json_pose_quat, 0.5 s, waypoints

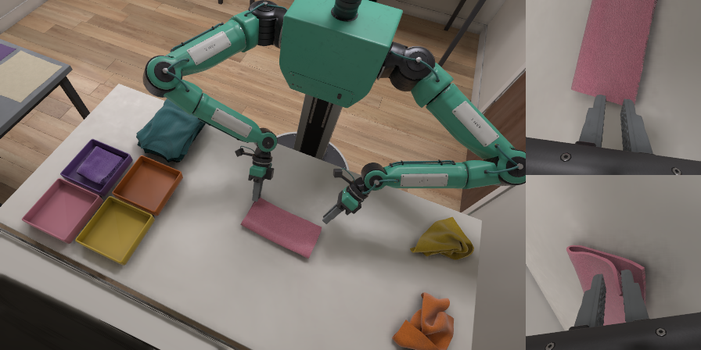R 517 -66 42, 64 16 -75, -76 0 -65, 18. L 504 188 72, 60 -38 -71, -77 -1 -64, 18. Base. Camera 976 118 1049, -47 -17 -86, -41 91 4
{"right": {"position": [0.517, -0.066, 0.042], "rotation": [0.297, -0.681, 0.642, -0.189], "gripper": 0.018}, "left": {"position": [0.504, 0.188, 0.072], "rotation": [0.107, -0.607, 0.697, -0.368], "gripper": 0.018}, "base": [0.000, 0.000, 0.000]}

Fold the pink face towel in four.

{"right": {"position": [0.486, -0.071, 0.063], "rotation": [0.296, -0.683, 0.641, -0.188]}, "left": {"position": [0.480, 0.200, 0.096], "rotation": [0.108, -0.607, 0.697, -0.367]}}
